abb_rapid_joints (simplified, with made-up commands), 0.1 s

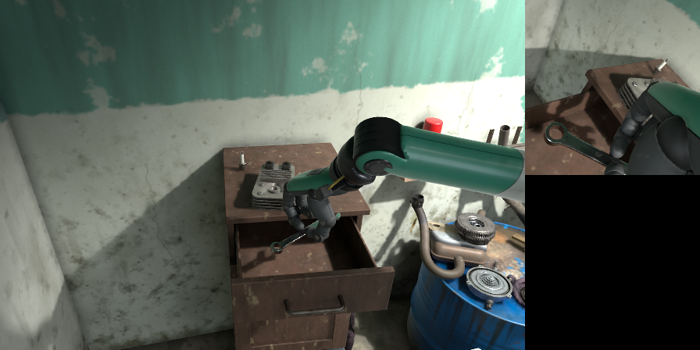R joints -71 -20 120 -28 -76 49, 277 313 803, 1 -1 -100, 93 38 0, 0, tips 24 42 133, 27 71 136, 9 55 81. Camera -307 542 1297, 84 -20 -50, -24 -97 0
MoveAbsJ [-70.6,-20.2,120.3,-28.3,-75.6,49.4], v10, fine, tool0;
g_MoveTo 0.5;
Set_thumb [24.2,41.7,133.5];
Set_index [27.4,70.5,135.6];
Set_middle [8.5,54.6,81.4];

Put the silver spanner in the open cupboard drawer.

MoveAbsJ [-70.3,-20.3,111.8,-29.2,-67.8,53.6], v400, fine, tool0;
g_MoveTo 0.0;
Set_thumb [24.7,45.5,131.9];
Set_index [28.0,66.7,133.6];
Set_middle [8.5,54.6,81.3];
